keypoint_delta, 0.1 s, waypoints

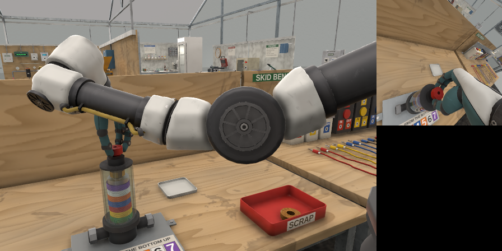R -172 194 566, 0 100 1, 35 0 94, 26, tips 13 26 124, 24 68 125, 6 67 125, -10 43 56, -22 42 50. Base. Camera 413, 0 24 97, 100 1 0

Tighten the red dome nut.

R497500500498500492506500506t501496500i500505500m499504500r500500500l500500500 B501500500
